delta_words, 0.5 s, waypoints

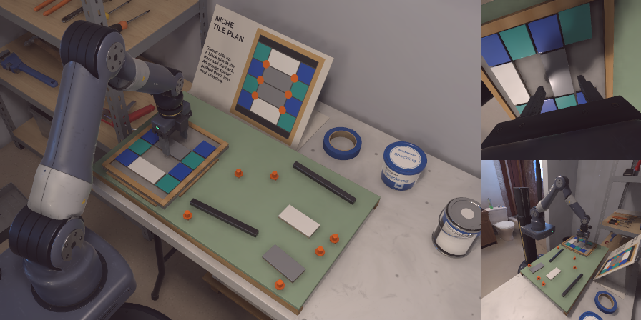R -184 1086 994, 0 100 0, 57 0 82, 67. Base. Camera 1917, 0 76 65, 100 0 0

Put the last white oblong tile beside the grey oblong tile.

R right 142 up 25 near 100 ccw 35 open 43 B500500500
